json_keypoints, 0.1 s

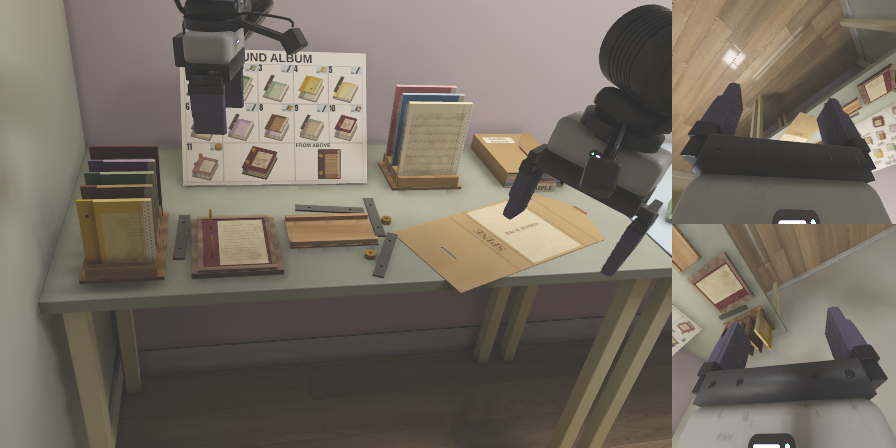R 427 -256 380, 4 10 -99, 92 39 7, 94. L 473 183 389, 9 -14 -99, -24 -96 12, 94. Base. Camera 1022 177 693, -77 -33 -54, -45 89 9
{"right": {"points": [423.0, -267.7, 499.7, 375.1, -278.2, 376.2, 479.9, -233.9, 384.5]}, "left": {"points": [462.0, 199.7, 507.5, 459.3, 127.7, 395.9, 486.1, 237.7, 382.5]}, "base": [0.0, 0.0, 0.000]}

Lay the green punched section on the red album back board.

{"right": {"points": [421.2, -268.3, 496.9, 392.7, -274.3, 374.7, 459.6, -243.1, 380.0]}, "left": {"points": [461.9, 199.7, 507.5, 459.2, 127.7, 395.9, 486.1, 237.6, 382.5]}}
